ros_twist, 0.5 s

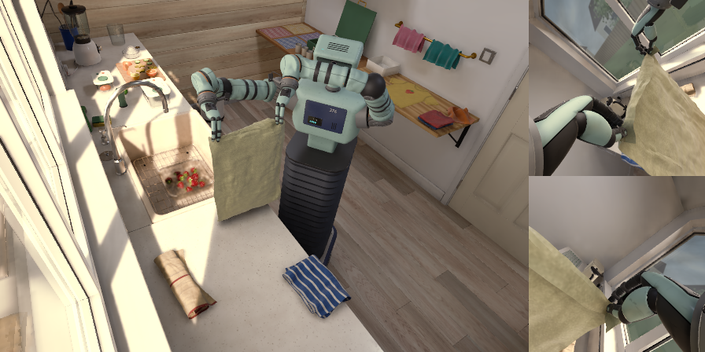R 639 -240 1383, 37 22 -90, 68 59 42, 0, tips 14 37 103, 19 47 105, 3 44 104. L 445 -92 1383, 24 5 -97, -95 -18 -24, 0, tips 14 -37 103, 17 -49 106, 4 -44 104. Base. Camera 1442 237 2063, -70 -26 -67, -39 92 6

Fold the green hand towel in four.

right_twist: {linear: {x: 0.028, y: 0.013, z: -0.012}, angular: {x: -0.01, y: -0.01, z: -0.01}}
right_gripper: {position: 0.000}
right_thumb: {thumb_x: 0.000, thumb_y: 0.000, thumb_z: 0.000}
right_index: {index_x: 0.000, index_y: 0.000, index_z: 0.000}
right_middle: {middle_x: 0.000, middle_y: 0.000, middle_z: 0.000}
left_twist: {linear: {x: 0.025, y: 0.013, z: -0.011}, angular: {x: 0.00, y: 0.00, z: 0.00}}
left_gripper: {position: 0.000}
left_thumb: {thumb_x: 0.000, thumb_y: 0.000, thumb_z: 0.000}
left_index: {index_x: 0.000, index_y: 0.000, index_z: 0.000}
left_middle: {middle_x: 0.000, middle_y: 0.000, middle_z: 0.000}
cmd_vel: {linear: {x: 0.000, y: 0.000}, angular: {z: 0.000}}
